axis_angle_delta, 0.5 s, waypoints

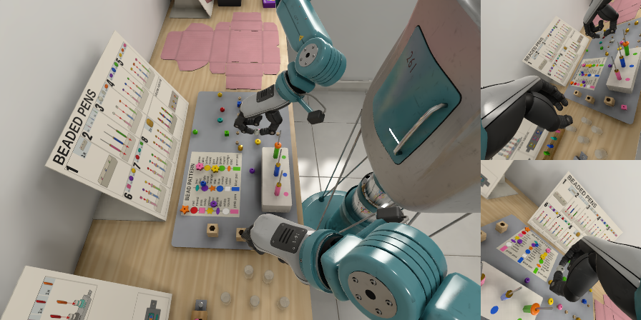R 418 -6 161, 1 0 -100, 100 -8 1, 4, tips 18 32 107, 18 59 108, 7 44 71. L 393 280 212, 0 0 -100, -86 50 0, 20, tips 15 -29 125, 24 -64 125, 7 -65 126. Base. Camera 438 398 660, 2 -55 -84, -100 -3 -1

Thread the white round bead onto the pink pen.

right position: -4.9 9.2 2.2; rotation: 0.01 0.07 1.00 4.2; gripper: 0.3; thumb: 0.0 0.1 0.0; index: 0.0 -0.2 -0.1; middle: 0.0 0.0 0.0
left position: 0.0 0.0 0.0; thumb: 0.0 0.0 0.0; index: 0.0 -0.1 0.0; middle: 0.0 0.0 0.0
